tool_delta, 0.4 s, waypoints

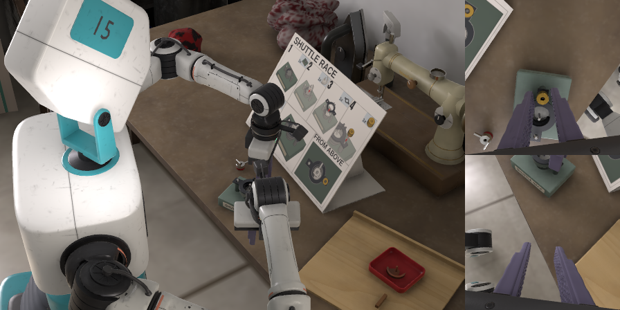R 67 1078 1029, 0 90 43, 100 0 0, 37. L 76 1111 1231, 0 100 0, -30 0 -96, 27. Camera 1189, 0 63 77, 100 0 0

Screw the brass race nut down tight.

R500500500 L500500500500500420500
